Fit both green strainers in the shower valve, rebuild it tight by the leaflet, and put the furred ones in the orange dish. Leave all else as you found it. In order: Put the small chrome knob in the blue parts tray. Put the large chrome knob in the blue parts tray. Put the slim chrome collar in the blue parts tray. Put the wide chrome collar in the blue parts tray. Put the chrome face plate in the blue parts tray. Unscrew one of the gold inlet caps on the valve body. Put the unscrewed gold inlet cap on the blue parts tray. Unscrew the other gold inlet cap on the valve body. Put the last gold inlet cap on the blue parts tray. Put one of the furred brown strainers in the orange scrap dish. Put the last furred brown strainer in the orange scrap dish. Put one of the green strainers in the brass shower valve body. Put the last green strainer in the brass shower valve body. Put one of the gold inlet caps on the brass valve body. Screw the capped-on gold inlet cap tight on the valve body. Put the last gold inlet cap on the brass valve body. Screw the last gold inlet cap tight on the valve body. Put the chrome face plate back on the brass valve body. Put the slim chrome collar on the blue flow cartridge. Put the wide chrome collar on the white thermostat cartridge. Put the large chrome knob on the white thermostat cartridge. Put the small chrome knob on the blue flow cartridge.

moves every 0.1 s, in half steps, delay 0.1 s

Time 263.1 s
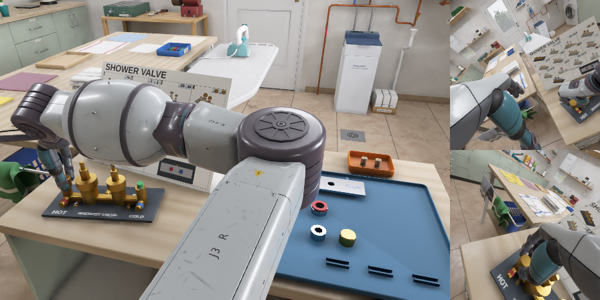C531 R399618416499600499481501598021t521537653i534579654m509578654e514560350 L359557413501600500478500403119t521514652i530370654m506370654e268566341

R497498499501604497500e404474535
R497498499501606497500
R497498499502580496500e416484525
R497498499501538494500
R497498499501510497500
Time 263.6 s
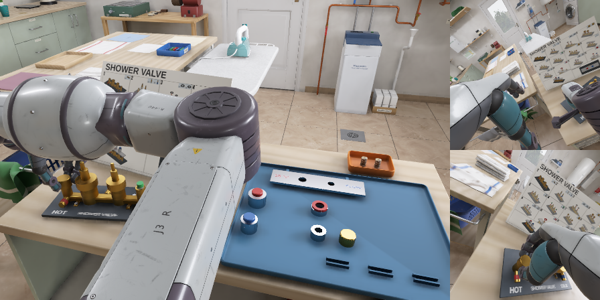C531 R399618416500600500551500586021t520537653i535578654m510578654e495557357 L358557413501600499478500403119t521514652i530370654m506370654e268566341

hold
Rt505526491
Rt502513497i498494499m499494498
R498498501499498498500t499500500i500501500m500499500
Rt500499500m500501500
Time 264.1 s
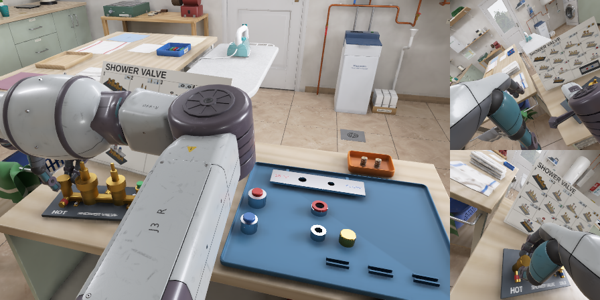C531 R399618416500600500551500586023t520536653i535579655m509579655e495556357 L358557413501600500478500403119t521514652i530370654m506370654e268566341

R500500500500496500500
R500500500500488500500t501500500i500501500m500501500
R500500500500478500500t500499500
R500500500500454500500t500498500i500503500m500503500
R502500499498420501500t500497499m501503499e576508475
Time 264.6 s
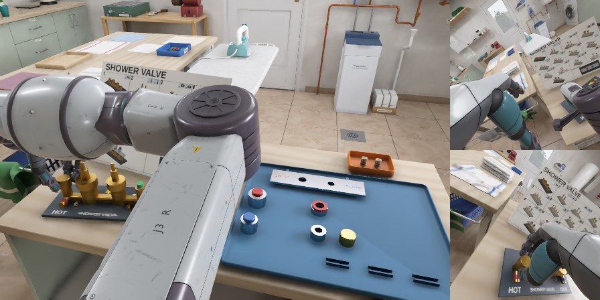C531 R398618416501600500535500594028t520533653i535581655m509581655e499557356 L358557413501600500478500403119t521514652i530370654m506370654e268566341

R504500500498400501500t500498500i500501500
R504500500499396503500t500500499e592524465
R503502501500404504500t500501500m499500500e577516468
R501500502500414504500t501501500i499500500
R501498502498420504500e537524483
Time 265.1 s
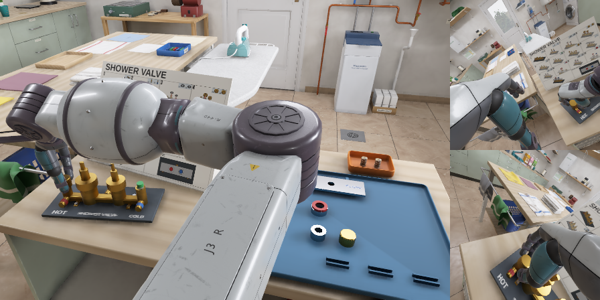C531 R399618416502600500451501587030t520533653i535583655m509583654e518561349 L358557413501600500478500403119t521514652i530370654m506370654e268567341

R501498502498440504500
R502498503500470504500
hold
hold
hold
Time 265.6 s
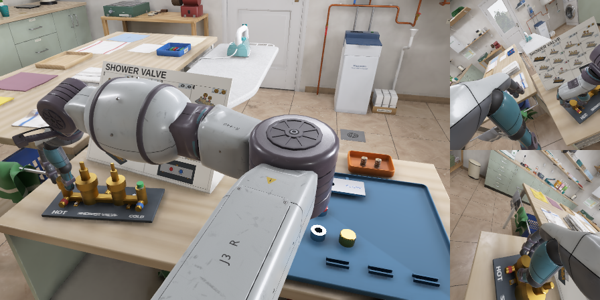C531 R399618416500600500429500571030t521533653i534583655m509583654e521564347 L358557413501600500478500403119t521514652i530370654m506370654e268566341

hold
hold
R501498497
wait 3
Rt500502500i500496500m500497500
R498500501499502498500t500504500i500495500m500496500
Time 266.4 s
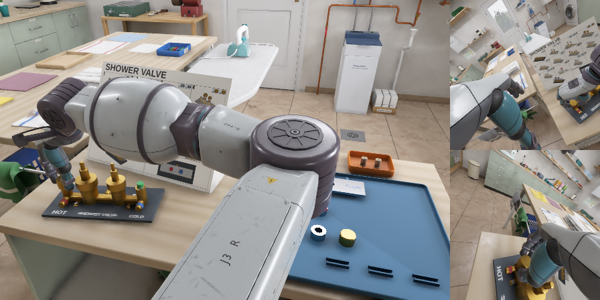C531 R399618416500600500430500571029t521533653i534582655m509583654e522564347 L358557413501600500478500403119t521514652i530370654m506370654e268566341

R498500501499504498500i500494500m500496500
R500500500500508500500t500499500i499498499m500499500
R502500499500520500500t501510498i499495498m500496498
R502500499500534500500t503521494i498490497m499491496
R499500498500558500500t503528491i498485496m499487495e482490509
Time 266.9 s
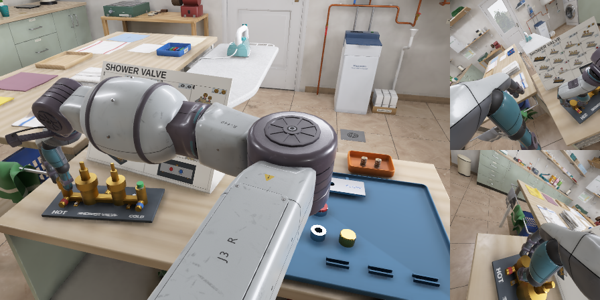C531 R399618416500600500441500581023t521536653i534579654m509580654e520562348 L358557413501600500478500403119t521514652i530370654m506370654e268566341

R499500498500578500500
R497500499502590499500t504526491i497484495m500487495
R497500499501598497500e420462530
R497500499501604497500
R497498499501606497500e394478535
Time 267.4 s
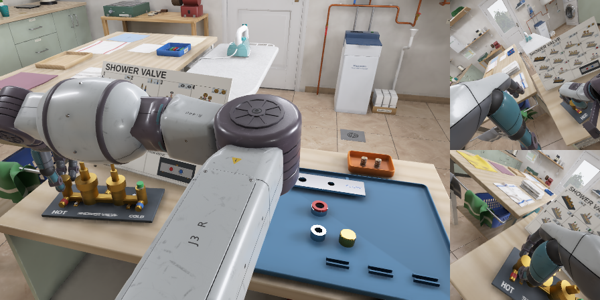C531 R399618416498600500518501598021t520537652i534579655m509579654e505557354 L358557413501600500478500403119t521514652i530370654m506370654e268566341

R499498498500580496500
R499498498500538496500
hold
hold
Rt505525492i498486496m499488496
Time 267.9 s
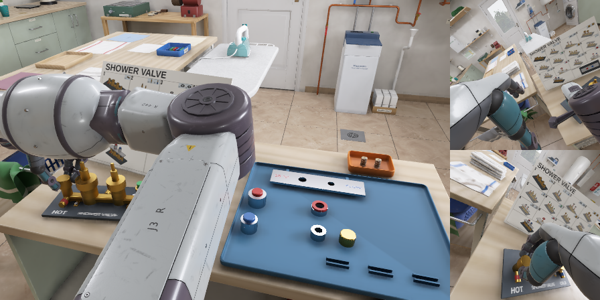C531 R398618416500600500552500586022t520537652i534579655m509579654e494556357 L359557413501600499478500403119t521514652i530370654m506370654e268566341

Rt502512497i499493498m499494498
Rt499500500i499500500m500500499
R500500500500496500500t500499500i499500500m501500500
R500500500500494500500i500501500m501501500
R502500499500486500500t500500499
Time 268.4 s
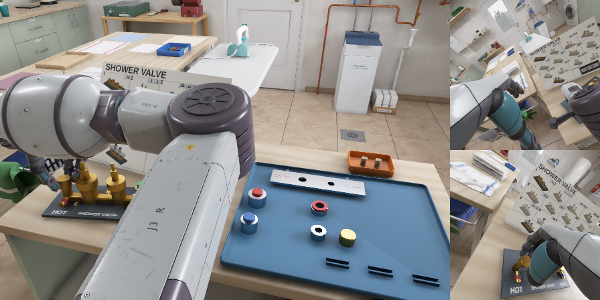C531 R398618416500600500549500587026t520535653i534581655m509581654e495556357 L358557413501600500478500403119t521514652i530370654m506370654e268566341

R500500500500472500500t500499500i500501500m500502500
R500500500498440501500i500501500e559502481
R502500499498408501500t500499500i499501499m500502499
R504500500498396501500e594518466
R504502500499398503500e583514466
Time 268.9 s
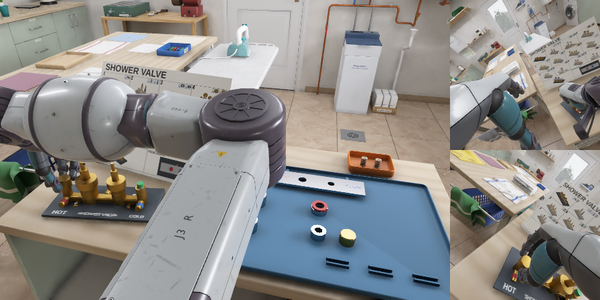C531 R399618416502600499492501600029t520533653i534582654m509583654e510558352 L358557413501600500478500403119t521514652i530370654m506370654e268566341

R503500501500408504500m500499500e564510471
R501500502500418504500t500501500
R502498503499426503500
R504502502498452504500i501501500
R501498502498480504500t502501500i500500501m500501500
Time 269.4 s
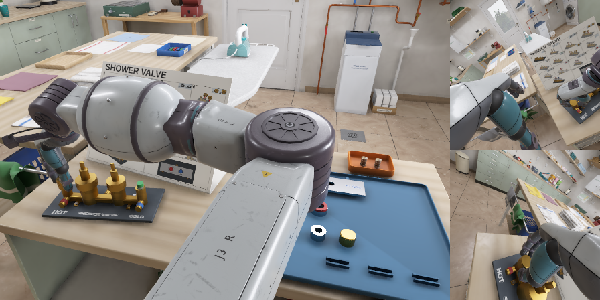C531 R399618416501600500431500572028t520534652i534583654m509583654e521563347 L358557413501600500478500403119t521514652i530370654m506370654e268566341

R500500500499496503500t502504500i500498500m500499500
Rt501499501i499500500m500501501
Rt500498501i500501500
Ri500499500m500500501
Ri501500500m500496500
R500500500500502500500m500495500
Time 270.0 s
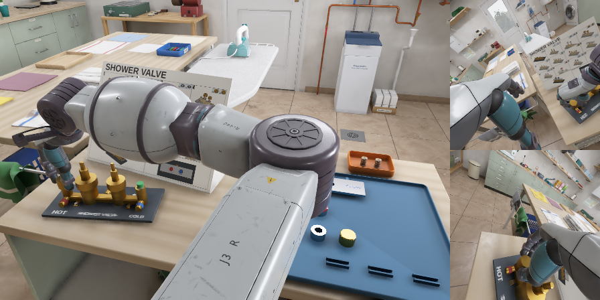C531 R399618416500600500429500571029t521533653i534582655m509583655e521564347 L358557413501600500478500403119t521514652i530370654m506370654e268566341

R499500498500504500500m500495500
R499500498500508500500t501505499i499498499m499498499
R500500500500518500500t502516496i499492498m499493497e494484502
R500500500500532500500t503526492i498487497m499489495
R499500498499556498500t502522494i499490498e478486510
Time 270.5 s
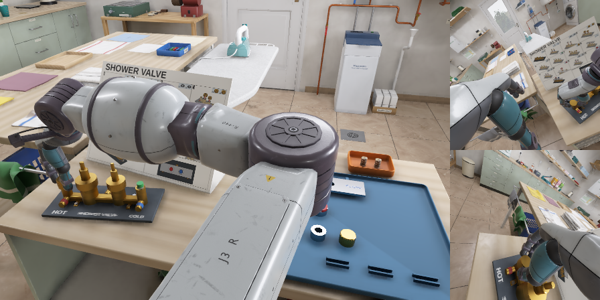C531 R399618416500600500437500578024t521536653i534580654m509580654e521561347 L358557413501600499478500403119t521514652i530370654m506370654e268566341

R499498498499576498500t502520494m500490496
R497500499500590500500t502522493i498490497m500489496
R497500499502598499500t502525492i498488496m499488495e422470531
R497498499501604497500t502526491m499487495
R497498499500606496500e392476536
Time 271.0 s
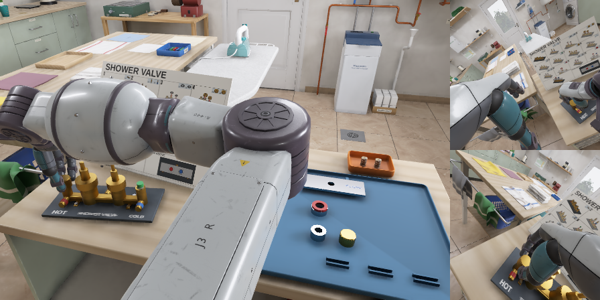C531 R399618416498600499507501600022t522537653i534579654m509579654e506557353 L359557413501600499478500403119t521514652i530370654m506370654e268566341

R497498499500584496500
R497498499501542494500
hold
R500498500499500498500
R500498500t502523492i498489497m500489495
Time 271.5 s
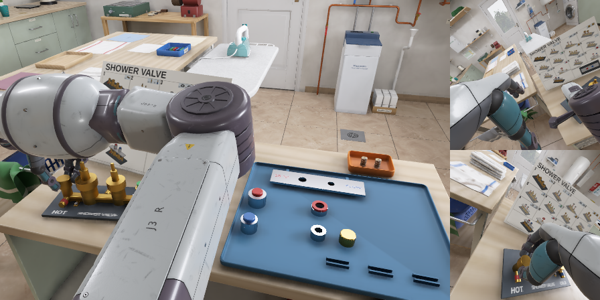C531 R398618416500600500552500586022t521537653i534579654m509579654e494555357 L359557413501600500478500403119t521514652i530370654m506370654e268566341

Rt501512497i499495499m500494498
Rt500501500i500499500m500499500
R500498500500498500500t500499500i500501500m499500500
R500500500500496500500m500501500
R499500498500490500500t500500499i500501500
R499500498500480500500m500501500
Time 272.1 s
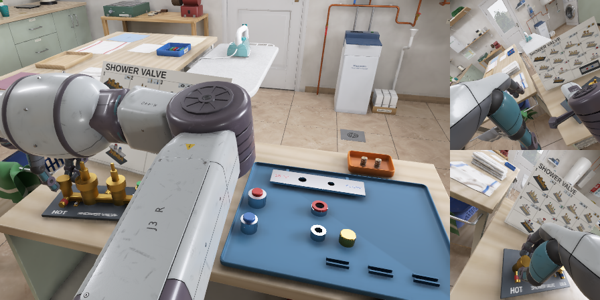C531 R398618416500600500550500587026t521534653i534581654m508581655e495555357 L358557413501600500478500403119t521514652i530370654m506370654e268566341

R502500499500456500500t500499500i500501500m500501500e545496485
R503500501498422501500i500501499m500501499
R503500501498402501500e595518467
R504500500499398503500e590524466
R503500501499402503500i500499500e577516468
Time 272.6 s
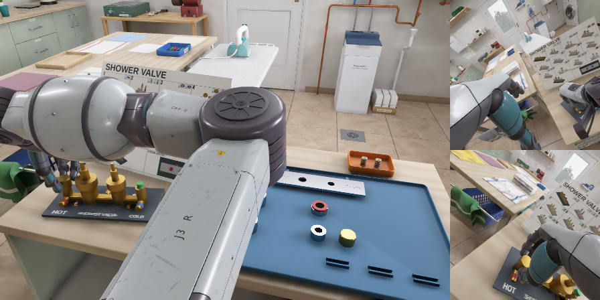C531 R398618416502600499493501600029t521534653i534582654m509583654e512557351 L358557413501600500478500403119t521514652i530370654m506370654e268566341

R503500501499412503500i500500501e559518474
R501500502499420503500
R502500503500438504500e527528490
R502500503499466506500
Rt500499500
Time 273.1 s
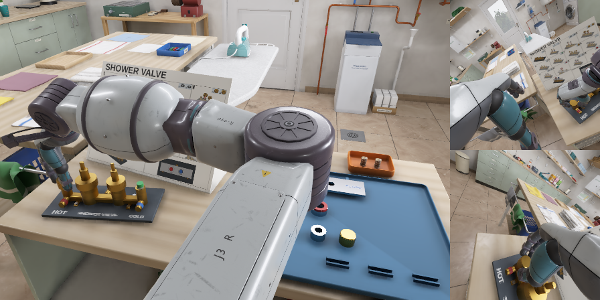C531 R399618416501600500430500571029t521533653i534583654m509583654e521562347 L358557413501600500478500403119t521514652i530370654m506370654e268566341

hold
hold
R500502500
Rt501500500
R502504499i500501500
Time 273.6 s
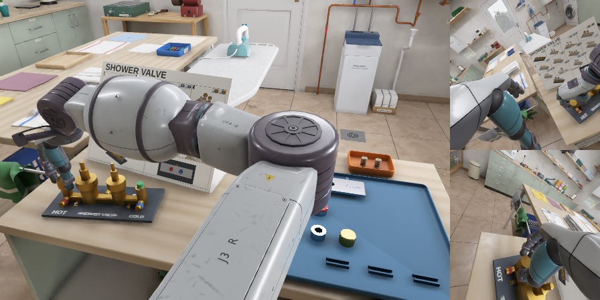C531 R399618416500600500429500571030t521533653i534583654m509583654e521563347 L358557413501600500478500403119t521514652i530370654m506370654e268566341

hold
R500502500
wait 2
Rt500501500i500499500
R500500500500502500500t500504500i500495500m500496500
R500500500500506500500
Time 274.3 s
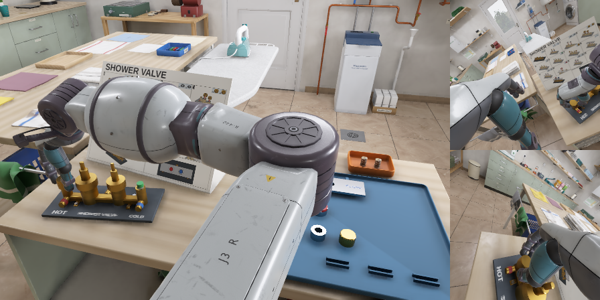C531 R399618416500600500430500571028t521534653i534582655m509582654e521563347 L358557413501600500478500403119t521514652i530370654m506370654e268566341

R500500500500508500500t500504500i500495500m500496500
R500498500502520499500t500499500i499499500m500501500
R500500500502534499500t501510497i499495498m500496498
R499500498499556498500t502521494i498490497m500491497e478486510
R499500498499574498500t503528491i498486496m499487495
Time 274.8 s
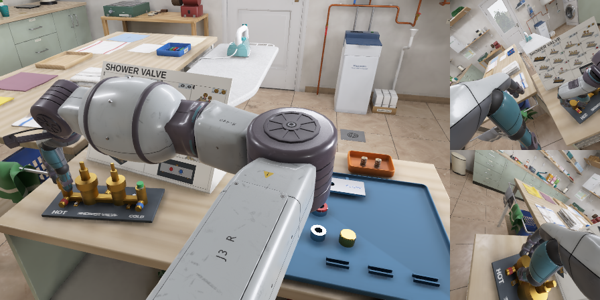C531 R399619416500600499451501587022t521537652i534579654m509579654e519560348 L358557413501600500478500403119t521514652i530370654m506370654e268566341

R497498499502586499500t503524493i498487496m499489496
R497498499502596499500t504526491i498486495m499488495e427466528
R498498501501604497500
R498498501501606497500e392480536
R497496499501584497500i497487496
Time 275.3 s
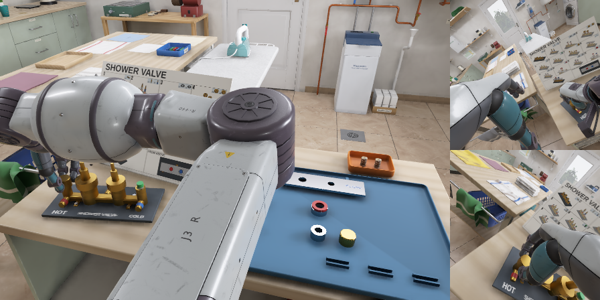C531 R399619416499600499526501597021t521537653i534578654m508578654e500555355 L358557413501600499478500403119t521514652i530370654m506370654e268566341

R497496499501542497500
R500496500501512497500
hold
hold
R500498500499498498500t501513496i499493498m500494498
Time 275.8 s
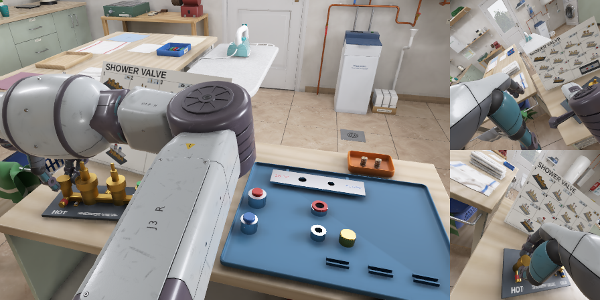C531 R398619416500600500552500585021t521537653i534579654m508578654e494555357 L358557413501600500478500403119t521514652i530370654m506370654e268566341

Rt499500500i500499500m500499500
R500498500500496500500t500499500i500501500m500501500
R500498500500494500500
R500500500500486500500t500500499i500501500m500501500
R500500500500472500500i500501500m500501500e525492491
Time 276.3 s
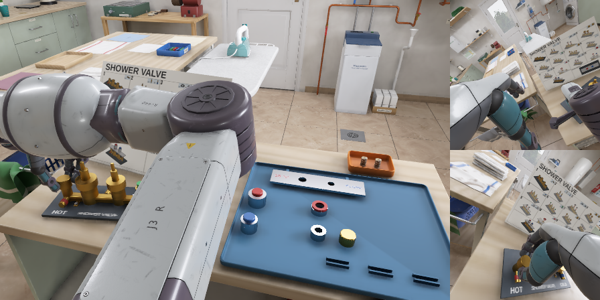C531 R398618416500600500547500588026t521534653i534581655m508580654e496555356 L358557413501600500478500403119t521514652i530370654m506370654e268566341

R500500500498440501500t500499500i500502500m500502500
R502500499498410501500e586510471
R504500500498396501500m500501499
R504500500499398503500e587520466
R503502501500406504500e569516470
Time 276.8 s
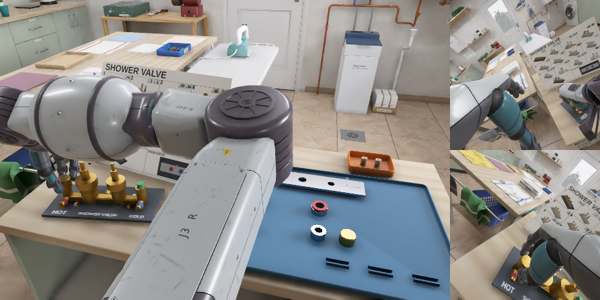C531 R399618416502600499483501599029t521533653i534583655m508582654e514557350 L359557413501600500478500403119t521514652i530370654m506370654e268566341

R501500502500416504500m501500501
R502498503499426503500
R504500502498452504500m501500501
R501500502
hold
